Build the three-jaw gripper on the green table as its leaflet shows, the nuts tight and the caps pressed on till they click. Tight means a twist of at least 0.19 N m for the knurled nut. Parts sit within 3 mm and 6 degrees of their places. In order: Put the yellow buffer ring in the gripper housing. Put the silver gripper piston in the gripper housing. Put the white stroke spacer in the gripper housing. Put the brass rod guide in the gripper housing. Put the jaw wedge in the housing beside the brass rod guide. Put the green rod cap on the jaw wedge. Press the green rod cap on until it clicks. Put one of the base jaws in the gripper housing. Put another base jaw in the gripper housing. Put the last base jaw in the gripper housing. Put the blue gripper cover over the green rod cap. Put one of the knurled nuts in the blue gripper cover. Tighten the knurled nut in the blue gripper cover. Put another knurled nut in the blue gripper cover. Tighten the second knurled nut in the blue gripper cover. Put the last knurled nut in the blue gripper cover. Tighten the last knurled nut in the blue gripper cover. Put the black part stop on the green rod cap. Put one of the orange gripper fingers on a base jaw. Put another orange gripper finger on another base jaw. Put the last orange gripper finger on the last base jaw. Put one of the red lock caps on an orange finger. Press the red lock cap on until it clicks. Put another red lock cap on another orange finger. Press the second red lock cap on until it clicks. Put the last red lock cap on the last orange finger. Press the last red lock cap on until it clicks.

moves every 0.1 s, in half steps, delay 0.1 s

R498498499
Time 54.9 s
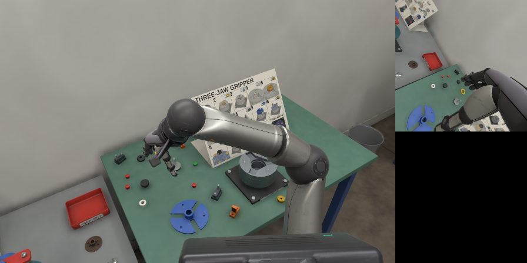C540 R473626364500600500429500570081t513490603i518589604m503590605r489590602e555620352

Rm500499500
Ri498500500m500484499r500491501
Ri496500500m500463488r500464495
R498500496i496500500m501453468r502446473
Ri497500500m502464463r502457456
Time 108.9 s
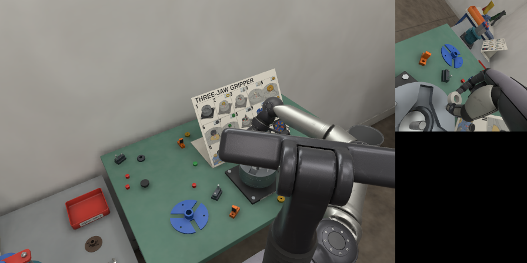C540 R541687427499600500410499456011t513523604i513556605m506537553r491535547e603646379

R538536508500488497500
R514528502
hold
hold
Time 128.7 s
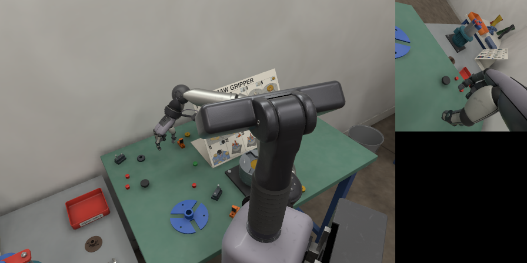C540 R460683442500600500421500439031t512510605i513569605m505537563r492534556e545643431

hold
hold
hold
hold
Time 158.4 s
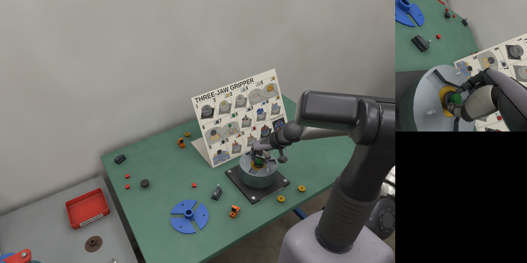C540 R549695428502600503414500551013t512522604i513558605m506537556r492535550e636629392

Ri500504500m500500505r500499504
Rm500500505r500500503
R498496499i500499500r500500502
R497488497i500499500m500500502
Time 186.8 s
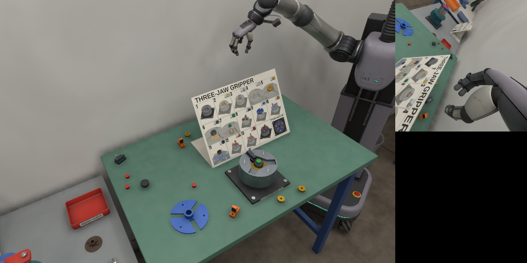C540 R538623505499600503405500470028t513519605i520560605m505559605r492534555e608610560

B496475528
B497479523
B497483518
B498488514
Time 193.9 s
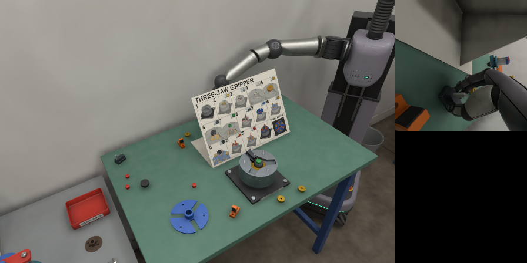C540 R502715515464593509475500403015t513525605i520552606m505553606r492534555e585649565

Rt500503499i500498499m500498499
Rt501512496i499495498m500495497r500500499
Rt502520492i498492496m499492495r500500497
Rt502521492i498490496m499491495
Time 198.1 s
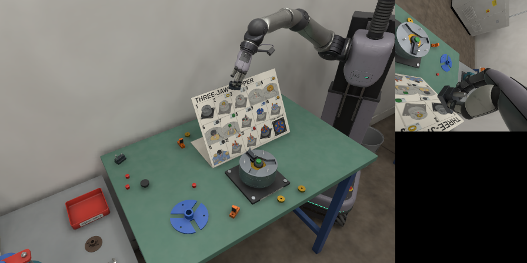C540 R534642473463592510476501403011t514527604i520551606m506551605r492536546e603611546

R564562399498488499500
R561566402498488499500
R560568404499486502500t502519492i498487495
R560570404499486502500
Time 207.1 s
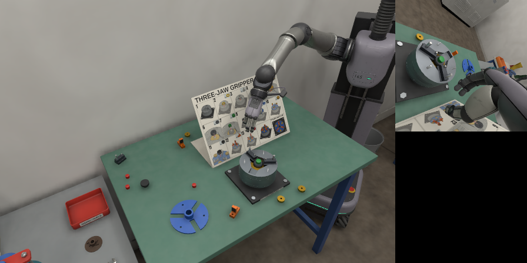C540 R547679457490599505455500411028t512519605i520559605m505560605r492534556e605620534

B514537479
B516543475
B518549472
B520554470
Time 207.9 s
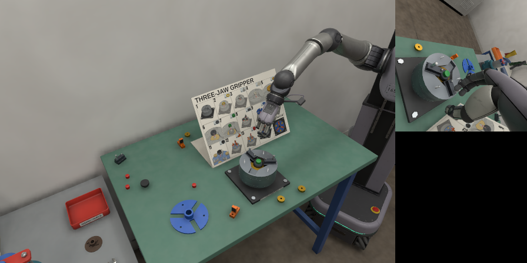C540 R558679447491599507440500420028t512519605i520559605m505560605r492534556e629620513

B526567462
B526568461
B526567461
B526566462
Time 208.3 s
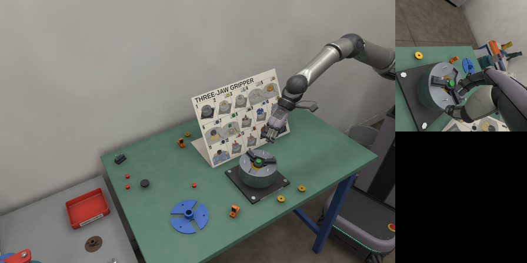C540 R565679439492599508431500427028t512519605i520559605m505560605r492534556e642620496

B525564463
B524562465
B522559467
B520555469
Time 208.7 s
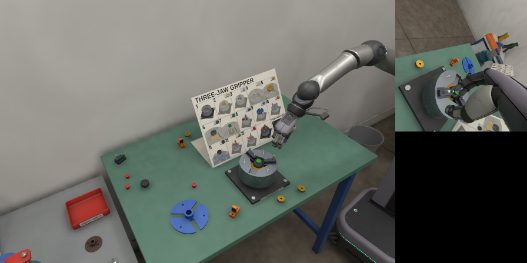C540 R570679431493599509424500435028t512519605i520559605m505560605r492534556e653620480

B519550471
B517545474
B515540478
B512533481
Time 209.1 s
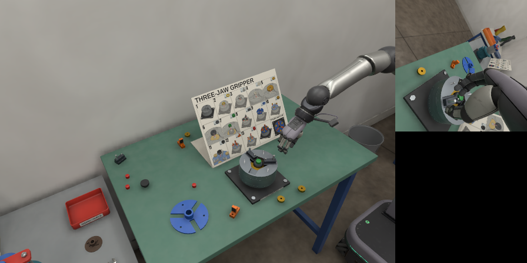C540 R573679425493599510419500441028t512519605i520559605m505560605r492534556e660620467

B509526485
B507520489
B505513493
hold
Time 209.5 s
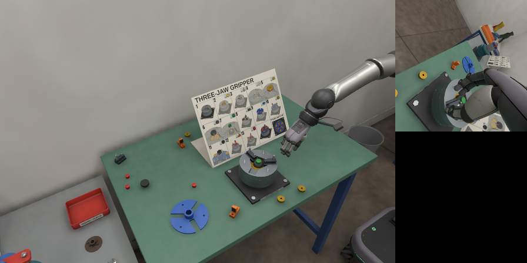C540 R574679422494599510417500444028t512519605i520559605m505560605r492534556e663620461

hold
hold
hold
hold
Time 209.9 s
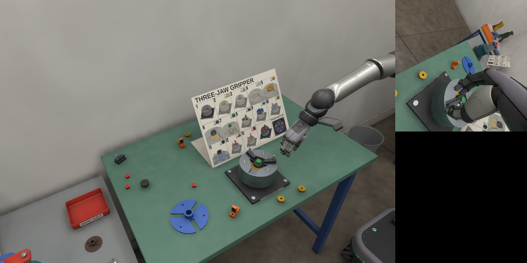C540 R574679423494599510417500444028t512519605i520559605m505560605r492534556e663620461

hold
hold
hold
B501500500
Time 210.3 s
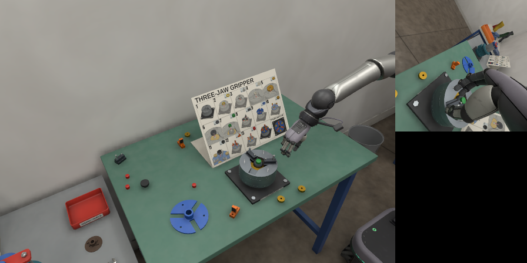C540 R574679423494599510417500444028t512519605i520559605m505560605r492534556e663620461

B504501498
B508503496
B513505494
B517506492
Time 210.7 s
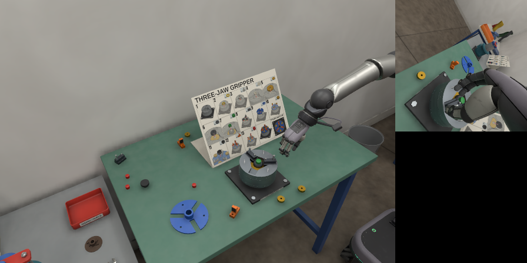C540 R572678422494599510416500445028t512519605i520559605m505560605r492534556e661620460

B522508490
B526509488
B530511486
B534512484
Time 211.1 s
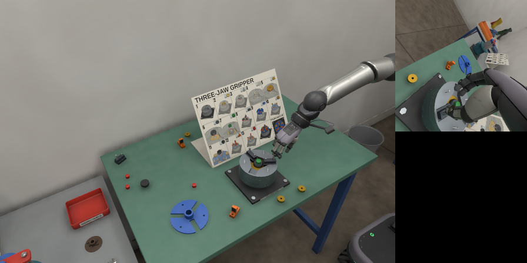C540 R564679420494599510414500448028t512519605i520559605m505560605r492534556e654620455

B539513483
B543514481
B546516479
B549517477
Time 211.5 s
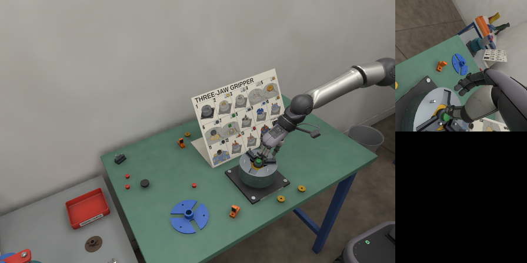C540 R551679417495599510412500453028t512519605i520559605m505560605r492534556e643620447

B552518476
B556519474
B559520473
B561520472
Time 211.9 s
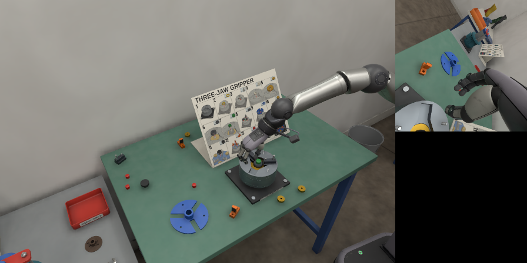C540 R533678415495599511408500460028t512519605i520559605m505560605r492534556e627620437

B563521471
B566522470
B568523469
B569523469
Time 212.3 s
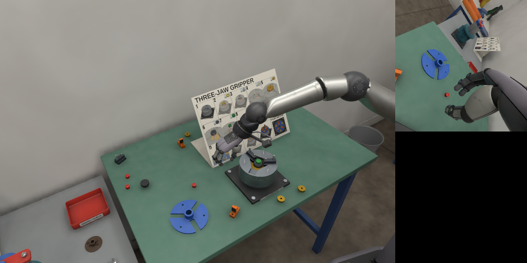C540 R512679414496599511405500469028t512519605i520559605m505560605r492534556e607620427

B570523468
B571523468
B571523467
B572524467
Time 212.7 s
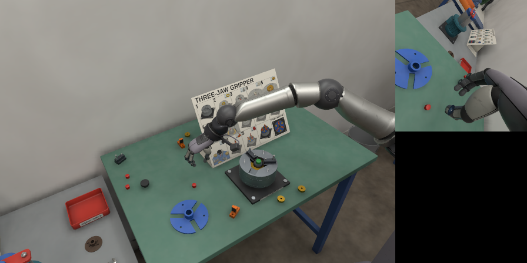C540 R489679415498599511402500478028t512519605i520559605m505560605r492534556e585620419

B572524467
B572524467
B571523468
B570523468
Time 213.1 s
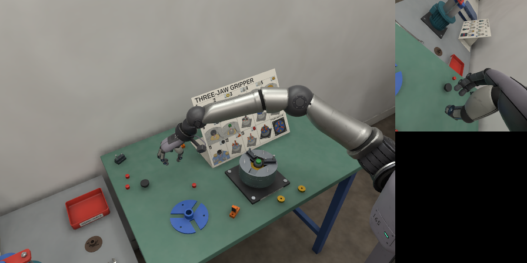C540 R465679418499599512401500488028t512519605i520559605m505560605r492534556e562620413

B569523468
B568523469
B566522470
B564521471
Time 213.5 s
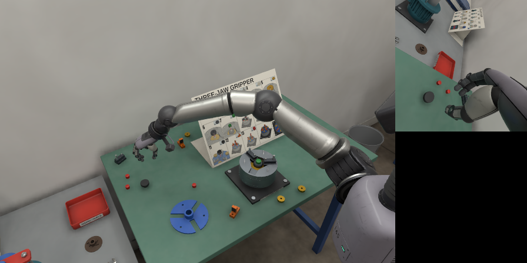C540 R444679423500599512400500497028t512519605i520559605m505560605r492534556e539620409

B562520472
B559520473
B556519474
B553518475
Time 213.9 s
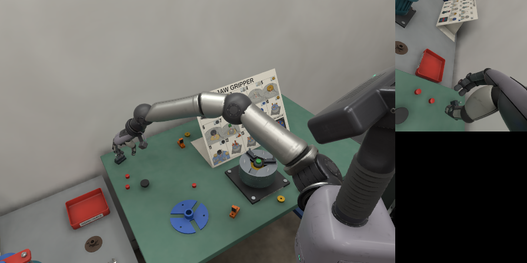C540 R425679430501599512400500505028t512519605i520559605m505560605r492534556e520620408

B550517477
B547516479
B543515480
B539514482
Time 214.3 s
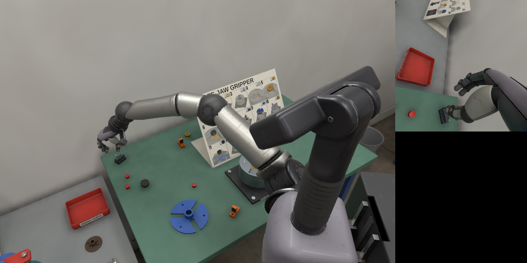C540 R411679436502599512401500512028t512519605i520559605m505560605r492534556e504620407

B535512484
B531511485
B527509487
B523508490
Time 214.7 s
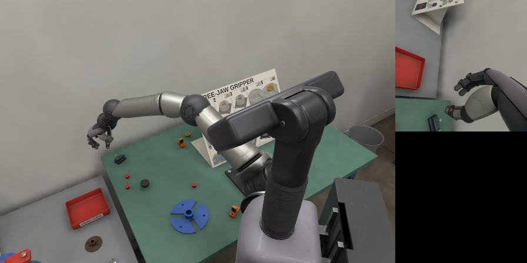C540 R402679440502599511401500516028t512519605i520559605m505560605r492534556e493620408

B519506492
B514505493
B509503496
B504502498
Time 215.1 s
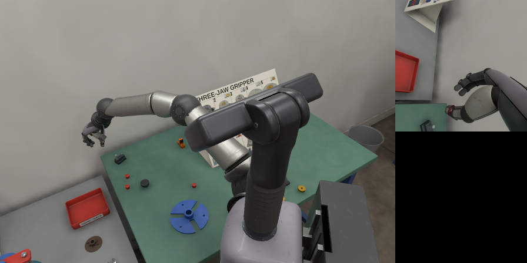C540 R397679443502599511402500518028t512519605i520559605m505560605r492534556e488620408

hold
hold
hold
hold
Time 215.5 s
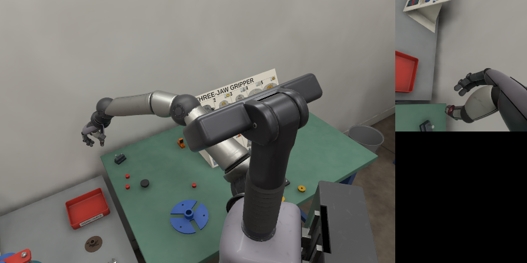C540 R398679443502599511402500518028t512519605i520559605m505560605r492534556e488620408

R505502507499506502500
R513510519497516500500
R522532536493528502500
R527554549490536502500
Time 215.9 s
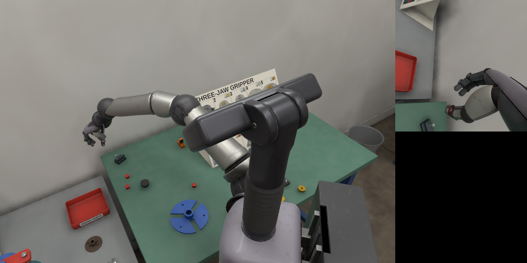C540 R399681445503600510403500525028t512519605i520559605m505560605r492534556e488621409

R532574555489542504500
R534582560491544505500
R532580555493542505500
R530574549493538505500
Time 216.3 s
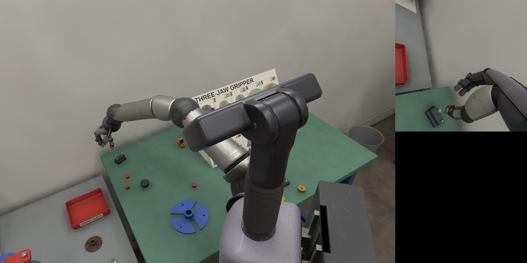C540 R404694455502600503412500548028t512519605i520559605m505560605r492534556e487625410

R522564536495530503500
R516550524497520503500
R508532512499512502500
hold
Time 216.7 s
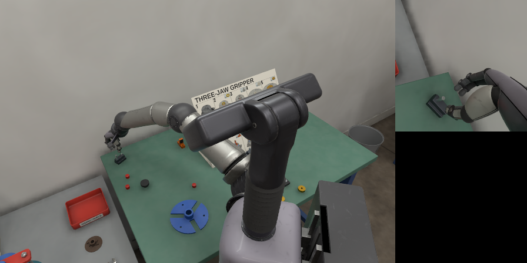C540 R407703460500600500420500560028t512519605i520559605m505560605r492534556e485630411

hold
hold
hold
R503508497
R504520498
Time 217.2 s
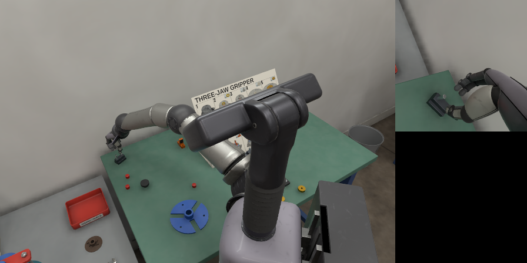C540 R407704460500600500420500561028t512519605i520559605m505560605r492534556e484631411

R504532498
R504534498
R501534498
R503530497
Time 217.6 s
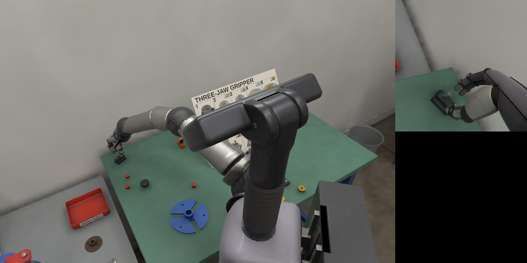C540 R407710460501600500420500561028t512519605i520559605m505560605r492534556e484634411

R501524498
R501520498
R500514497
R500510497
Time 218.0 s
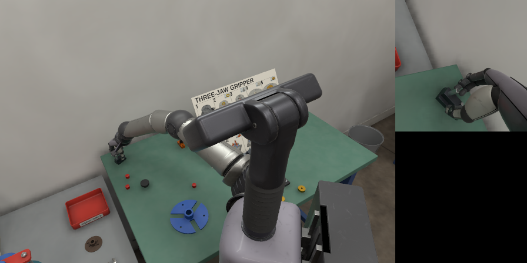C540 R407714461500600500420500561028t512519605i520559605m505560605r492534556e483636412

hold
hold
R503498497
Rt500505500i500497500m500496500
Rt500506500i500496500m500495500
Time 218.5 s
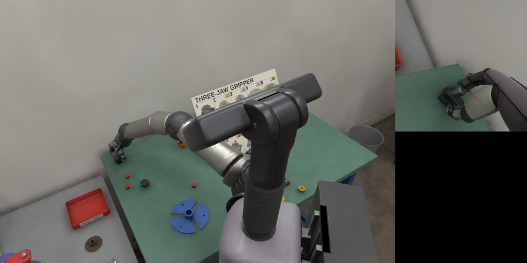C540 R407715460500600500420500560026t512520605i520558605m505559605r492534556e483637412

Rt500506500m500495500
Rt500505500i500496500m500495500
Rt500505500i500496500m500495500
Rt500505500m501500500
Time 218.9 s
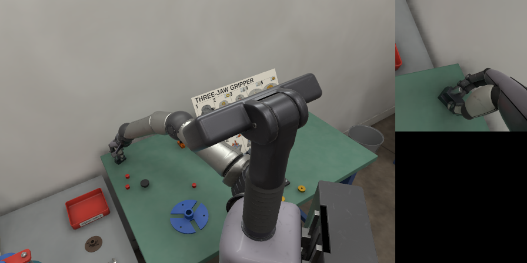C540 R407715460500600500420500561014t512526605i520554605m505553606r492534556e483637412

Rt500501499i500499500m500499499
Rt501509497i499497499m500495498r500500499
Rt502516494i499493498m499491497r500500497
Rt502521492i498490497m499489496
hold
R501492498r500500498
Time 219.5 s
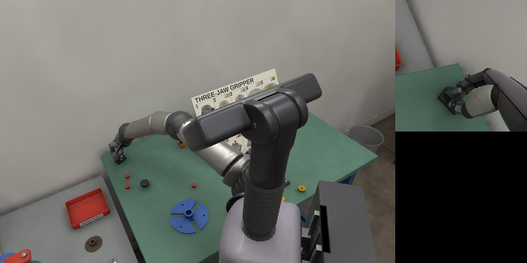C540 R407715460500600500420500561011t513529604i519552605m505552605r492534553e483637412

R501486498r500500498
R501474498r500500498
R501466498
R501462496r500500498
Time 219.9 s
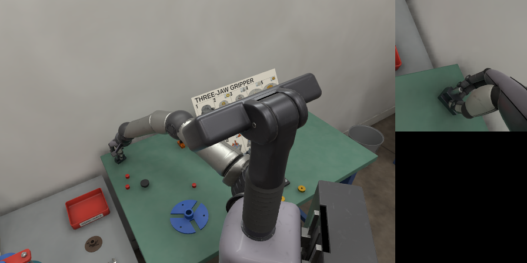C540 R407713461500600500420500561011t513529604i519552605m504552605r492534551e483635412

R501464496
R501474496
R501484498i499490496r500501498
hold
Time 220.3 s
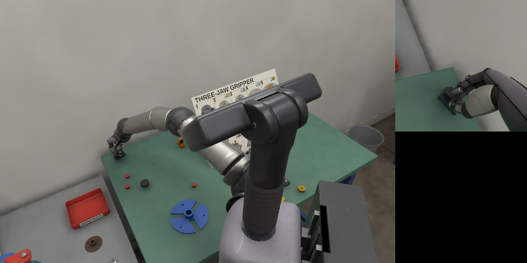C540 R407708460500600500420500561011t513529604i519552605m504552605r492534549e484632411

hold
hold
R504480485500492503500t501520492i499491497r500501499
R509464471500482503500
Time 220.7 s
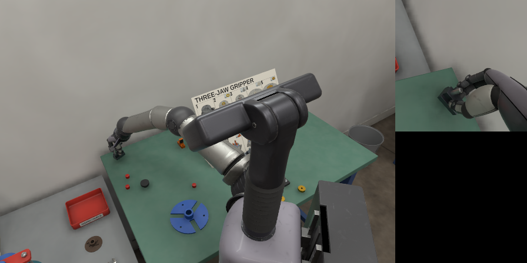C540 R407708461500600500420500560011t513529604i519552605m504552605r492535548e484632411

R515444448500466503500
R521434429500452500500
R524428416500444500500
R525428408500440500500
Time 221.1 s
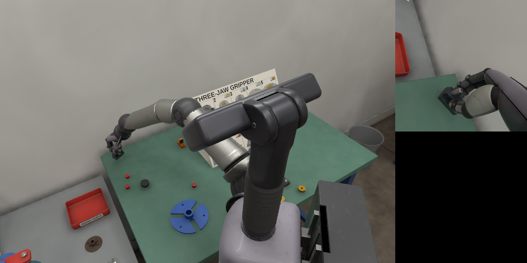C540 R410700452499600500410499544011t512529604i519552605m504552605r492536547e493622414

R525430408500438500500
R526432407500438500500
R525432408500438500500
R526434407500438500500
